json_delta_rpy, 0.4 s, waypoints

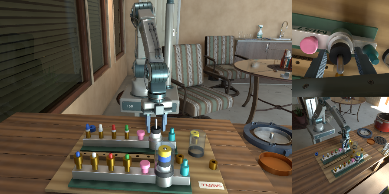R 578 97 902, 1 0 -100, -29 96 0, 50. Base. Camera 1330 114 1308, -94 -7 -34, -8 100 0

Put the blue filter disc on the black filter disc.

{"arm": {"position": {"x": -3.6, "y": -10.3, "z": 53.2}}, "base": {"forward": 0.1, "left": 0.0, "turn_left": 0.0}}
